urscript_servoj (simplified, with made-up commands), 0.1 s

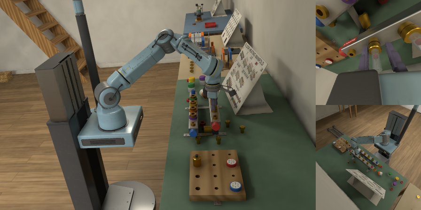R joints -29 57 -74 94 30 89 114, 587 -110 956, 0 0 -100, 27 96 0, 37. Torso joints 487. Base. Camera 538 -1336 1591, -15 89 -44, 99 11 -11
servoj([-0.5016, 0.9905, -1.2929, 1.6320, 0.5243, 1.5587, 1.9896])
rq_move(126)
set_torso([0.487])
set_base([0.000, 0.000, 0.0000])

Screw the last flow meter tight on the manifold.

servoj([-0.4754, 0.9578, -1.2351, 1.6177, 0.4981, 1.5133, 1.8191])
set_base([0.000, 0.000, 0.0001])
